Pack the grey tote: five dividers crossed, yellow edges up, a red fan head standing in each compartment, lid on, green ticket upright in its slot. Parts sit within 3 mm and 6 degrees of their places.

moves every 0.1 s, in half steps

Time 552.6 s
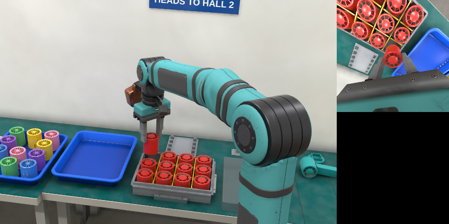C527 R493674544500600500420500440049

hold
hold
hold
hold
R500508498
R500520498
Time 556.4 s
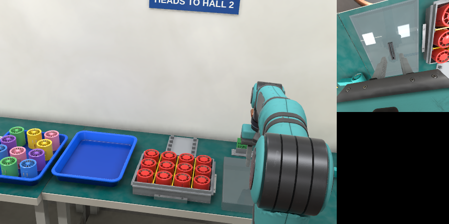C527 R575682521499600500401499512035

R512518496
hold
hold
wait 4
R498500500
hold
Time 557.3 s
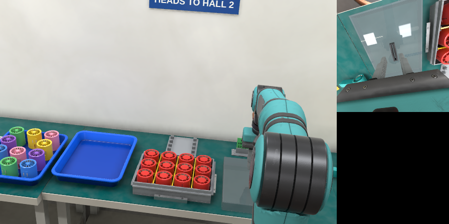C527 R576684521500600500401500513035

hold
hold
R496508498
R492520498
R492536498
R496542496
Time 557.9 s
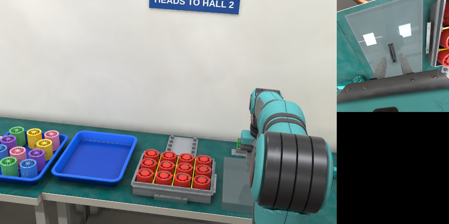C527 R575687521500600500401500513035

R500540498
R500528498
R500516498
hold
hold
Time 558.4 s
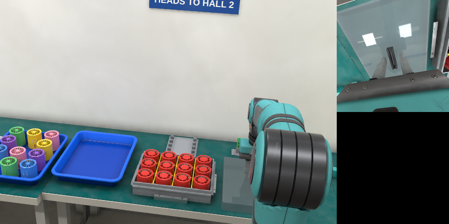C527 R575694521500600500401500513035

hold
R500498498500500500465
hold
hold
hold
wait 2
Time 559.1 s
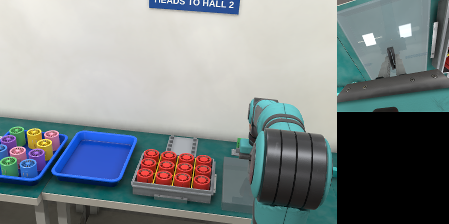C527 R575694521500600500401500513015

R500478498
R500454498
R500418498
R498390500500502500500
R488374500500512500500
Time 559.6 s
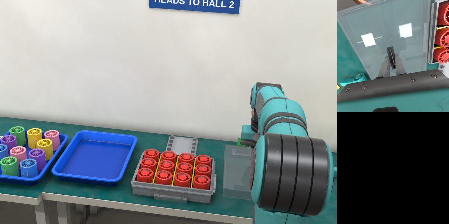C527 R575679521500600500401500514015

R474374501500526500500
R446390503500550500500
R420408506500568500500
R396436508500580502500
R382456509500584502500
